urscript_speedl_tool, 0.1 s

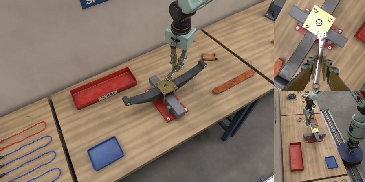R 148 788 764, -1 100 1, -79 -1 62, 17. Base. Camera 960, -7 79 61, 100 9 0

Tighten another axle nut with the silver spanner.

speedl(in_tool([0.000, 0.000, 0.000, 0.00, 0.00, 0.00]), a=5)
rq_move(255)
set_base([0.000, 0.000, 0.00])
